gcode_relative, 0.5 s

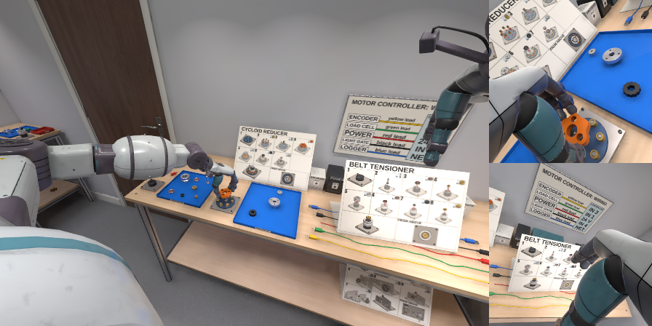R 693 0 483, 0 0 -100, 100 0 0, 119, tips 21 -13 152, 30 130 154, 6 130 155. L 617 584 84, 0 -1 -100, -99 13 0, 51, tips 21 -19 153, 33 -90 155, 9 -91 154. Camera 155 59 663, 64 56 -53, 66 -75 0

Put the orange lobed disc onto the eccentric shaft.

T1 G91 G1 X0.0 Y0.1 Z0.0
T2 G91 G1 X-0.6 Y0.4 Z-4.1 A0.5 B0.0 C0.1 S35.7
T2 M100 (thumb) -1.7 0.0 -0.2
